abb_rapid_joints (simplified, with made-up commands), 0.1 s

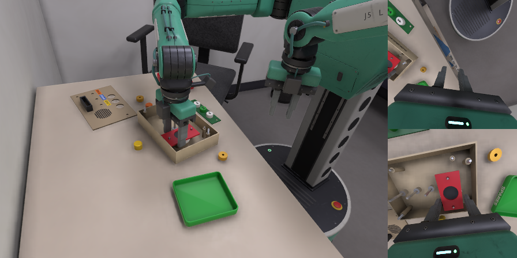R joints 88 23 -93 88 88 -86 62, 623 -59 43, 1 0 -100, -5 100 0, 57. L joints 127 27 -120 129 111 -62 129, 400 84 133, 0 0 -100, -65 76 0, 30. Torso joints 494. Base. Camera 902 397 506, -46 -62 -63, -83 56 6
T_ROB_R: MoveAbsJ [87.9,22.7,-93.0,88.1,87.7,-85.9,62.5], v10, fine, tool0;
T_ROB_R: g_MoveTo 57.0;
T_ROB_L: MoveAbsJ [127.4,26.7,-119.7,129.0,110.9,-62.4,128.9], v10, fine, tool0;
T_ROB_L: g_MoveTo 29.9;
Set_torso [493.8];
Set_base [0.0,0.0,0.0];

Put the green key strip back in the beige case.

T_ROB_R: MoveAbsJ [88.7,22.9,-92.3,88.4,88.4,-86.8,62.2], v50, fine, tool0;
Set_base [0.0,-0.1,0.0];
